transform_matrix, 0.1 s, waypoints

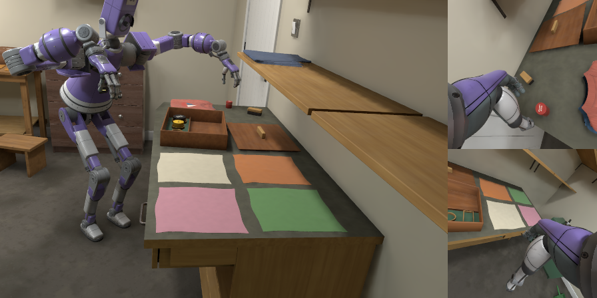R 515 -293 223, 0 0 -100, 100 0 0, 96, tips 15 -12 123, 21 106 124, 4 106 125, -13 107 122. L 413 583 143, -5 6 -100, -99 -13 4, 61, tips 15 -9 125, 24 -85 125, 7 -85 126, -10 -40 66. Base. Camera 1690 -1075 585, -56 73 -38, 77 64 9
right matrix: -0.002 1.000 0.000 0.515 1.000 0.002 -0.002 -0.293 -0.002 0.000 -1.000 0.223; gripper: 0.096; thumb: 0.015 -0.012 0.123; index: 0.021 0.106 0.124; middle: 0.004 0.106 0.125; ring: -0.013 0.107 0.122
left matrix: 0.131 -0.990 -0.048 0.413 -0.989 -0.134 0.062 0.583 -0.068 0.040 -0.997 0.143; gripper: 0.061; thumb: 0.015 -0.009 0.125; index: 0.024 -0.085 0.125; middle: 0.007 -0.085 0.126; ring: -0.010 -0.040 0.066
base: 0.000 0.000 0.000

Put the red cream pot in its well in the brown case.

right matrix: -0.002 1.000 0.000 0.516 1.000 0.002 -0.003 -0.294 -0.003 0.000 -1.000 0.222
left matrix: 0.077 -0.997 -0.027 0.414 -0.997 -0.078 0.029 0.581 -0.031 0.025 -0.999 0.117; index: 0.024 -0.086 0.125; middle: 0.007 -0.084 0.126
base: 0.000 0.000 0.001
